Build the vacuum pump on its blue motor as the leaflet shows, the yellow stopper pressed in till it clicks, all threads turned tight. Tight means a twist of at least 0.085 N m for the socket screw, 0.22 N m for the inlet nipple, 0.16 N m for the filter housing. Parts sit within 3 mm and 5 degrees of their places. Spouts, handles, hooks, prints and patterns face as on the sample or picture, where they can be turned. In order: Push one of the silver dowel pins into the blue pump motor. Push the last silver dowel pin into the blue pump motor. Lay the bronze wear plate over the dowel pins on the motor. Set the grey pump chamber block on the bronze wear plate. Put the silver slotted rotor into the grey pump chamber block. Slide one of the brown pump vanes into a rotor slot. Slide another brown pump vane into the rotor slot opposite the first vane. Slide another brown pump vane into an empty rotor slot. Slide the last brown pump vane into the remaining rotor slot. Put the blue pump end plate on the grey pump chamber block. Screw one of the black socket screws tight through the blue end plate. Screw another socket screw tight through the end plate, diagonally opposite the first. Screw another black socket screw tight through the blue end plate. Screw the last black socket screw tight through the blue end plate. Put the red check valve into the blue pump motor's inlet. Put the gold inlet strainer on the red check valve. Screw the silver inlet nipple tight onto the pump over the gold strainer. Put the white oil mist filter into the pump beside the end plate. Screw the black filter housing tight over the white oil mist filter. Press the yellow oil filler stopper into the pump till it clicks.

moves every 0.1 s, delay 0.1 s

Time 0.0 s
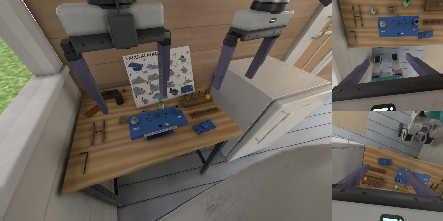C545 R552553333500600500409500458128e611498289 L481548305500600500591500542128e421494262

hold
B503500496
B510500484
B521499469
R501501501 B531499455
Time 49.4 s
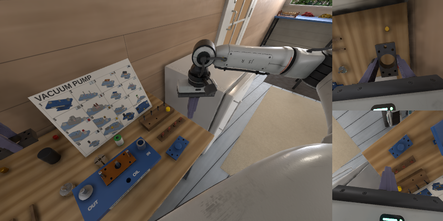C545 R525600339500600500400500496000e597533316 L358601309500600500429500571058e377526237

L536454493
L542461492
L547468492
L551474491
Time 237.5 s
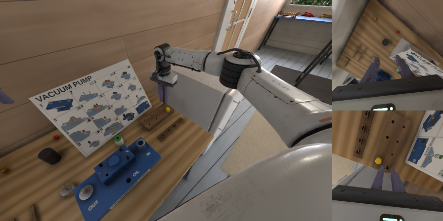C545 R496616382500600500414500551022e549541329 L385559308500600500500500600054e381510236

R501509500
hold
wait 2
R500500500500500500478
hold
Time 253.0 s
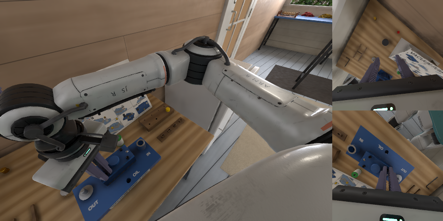C545 R454597279500600500453500412007e517530319 L385559308500600500500500600054e381510236

R500500500500556500500
R500500500500556500500
R500500500500556500500
R500500500500556500500
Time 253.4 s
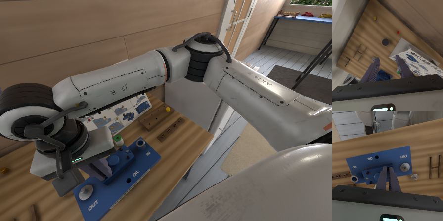C545 R454597279500600500403500476007e518528319 L385559308500600500500500600054e381510236

R500500500500556500500
R500500500500557500500
R500500500500557500500
R499500500500556500500
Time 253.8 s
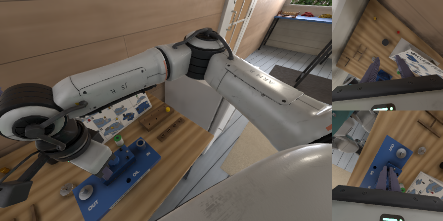C545 R454597279500600500412500548007e518527319 L385559308500600500500500600054e381510236

R499500500500556500500
R499500500500556500500
R499500500500556500500
R499500500500556500500
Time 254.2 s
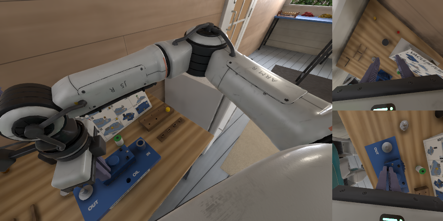C545 R454597279500600500487500599007e518524319 L385559308500600500500500600054e381510236

R499500500501556500500e500489498
R499500500501557500500
R499500500500557500500
R499500500500556501500
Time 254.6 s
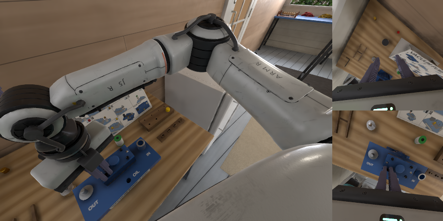C545 R454597279500600500566500575007e518520318 L385559308500600500500500600054e380510236

R499500501500556501500
R499500501500556500500
R499500501500556500500
R500500501501556500500
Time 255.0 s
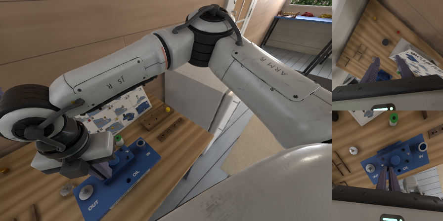C545 R454597279500600500600500502007e518517317 L385559308500600500500500600054e380510236

R500500501501557500500
R500500501500553500500
R500500501500533500500
hold
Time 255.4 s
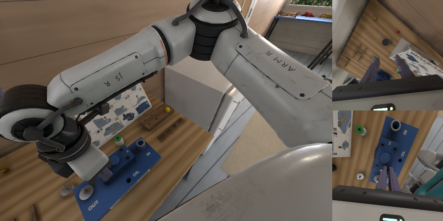C545 R454597279500600500577500437007e518513316 L385559308500600500500500600054e381510236

hold
R500500501500500500500
R500500501500500500510
hold
hold
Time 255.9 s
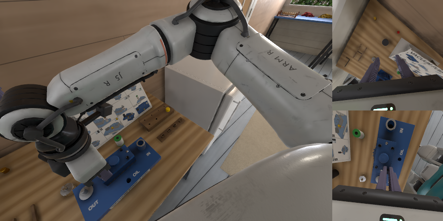C545 R454597279500600500576500435007e518513316 L385559308500600500500500600054e381510236

hold
hold
R500500499
R500500499500496500500
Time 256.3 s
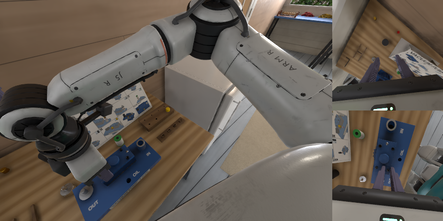C545 R454597280500600500576500435017e518513316 L385559308500600500500500600054e381510236

R500500499500476500500
R500500500500454500500
R500500500500444500500
R500500500501442500500
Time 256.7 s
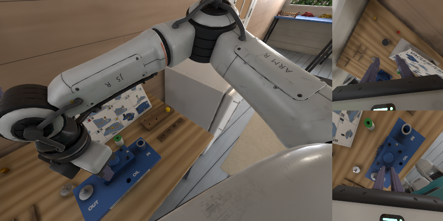C545 R454597279500600500599500486017e518516317 L385559308500600500500500600054e381510236

R500500500501442500500
R500500500500442500500
R500500501500442500500
R500500501500442500500
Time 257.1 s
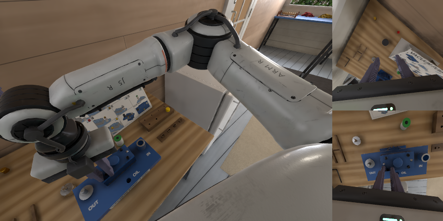C545 R454597279500600500581500558017e518519318 L385559308500600500500500600054e381510236

R500501500500442500500
R500500500500442500500
R500500499500442500500
R500500500500442500500
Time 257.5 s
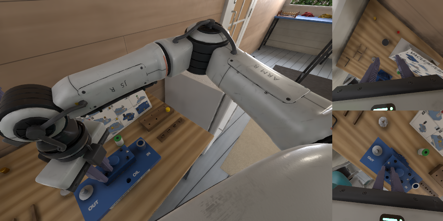C545 R454597279500600500497500600017e518524319 L385559308500600500500500600054e381510236

R500500500500442500500
R500500500500442500500
R500500500500442500500
R500500500500442500500
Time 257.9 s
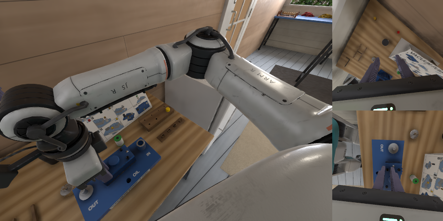C545 R454597279500600500429500570017e518526319 L385559308500600500500500600054e381510236

R500500500500442500500
R500500500501442500500
R500500500501442500500
R500500499500442499500
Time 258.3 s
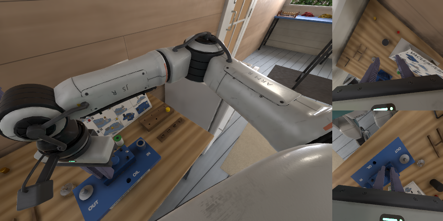C545 R454597279500600500400500491017e518528319 L385559308500600500500500600054e381510236

R500500500500442499500
R500500500500442500500
R500500500500442500500
R500500500500446500500
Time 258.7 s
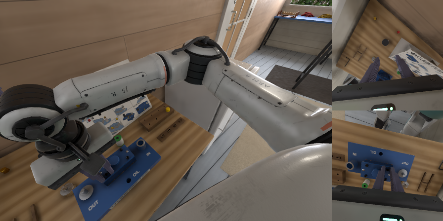C545 R454597279500600500452500412017e517531319 L385559308500600500500500600054e381510236

R500500500500466500500
R500500500500488500500
hold
R500500500500500500500
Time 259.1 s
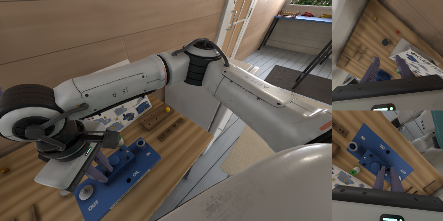C545 R454597279500600500480500402017e517531319 L385559308500600500500500600054e381510236

hold
R500500500500500500482
hold
hold
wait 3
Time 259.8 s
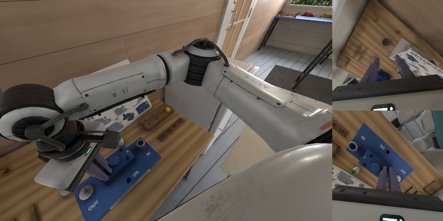C545 R454597279500600500480500402007e517531319 L385559308500600500500500600054e381510236

R500500500500504500500
R500500500500524500500e499495499
R500500500500546500500
R500500500500556500500
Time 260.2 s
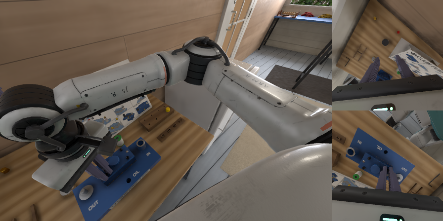C545 R454597279500600500448500415007e517530319 L385559308500600500500500600054e380510236

R500500500500558500500
R500500500500558500500
R500500500500558500500
R500500500500558500500
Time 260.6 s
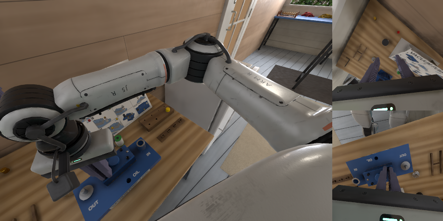C545 R454597279500600500401500485007e518528319 L385559308500600500500500600054e380510236

R500500500500558500500
R500500500500558500500
R499500500500558500500
R499500500500558500500
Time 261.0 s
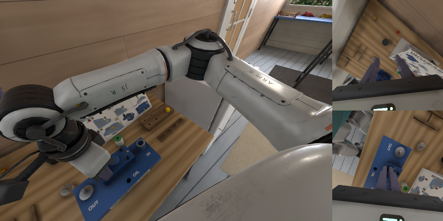C545 R454597279500600500418500557007e518527319 L385559308500600500500500600054e380510236

R499500500500558500500e501491499
R499500500500558501500
R499500500500558501500
R499500500500558500500
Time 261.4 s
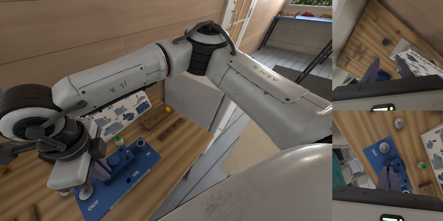C545 R454597279500600500491500600007e518524319 L385559308500600500500500600054e381510236

R499500500500558500500
R499500500500558500500
R499500500501558500500
R499500501501558500500
